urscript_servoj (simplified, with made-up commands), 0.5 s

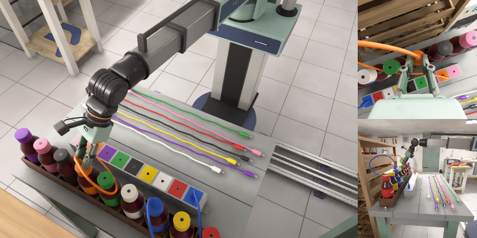R joints 6 94 151 139 -7 -59 12, 921 -118 1006, 56 -17 -81, -29 -96 0, 21. Torso joints 649. Base. Camera 1108 287 1666, -52 -29 -80, -48 88 -1
servoj([0.1074, 1.6400, 0.151, 0.139, -0.1222, -1.0294, 0.2170])
rq_move(200)
set_torso([0.649])
set_base([0.000, 0.000, 0.0000])

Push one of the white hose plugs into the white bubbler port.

servoj([0.1031, 1.6592, 0.142, 0.129, -0.1139, -1.0656, 0.2178])
rq_move(184)
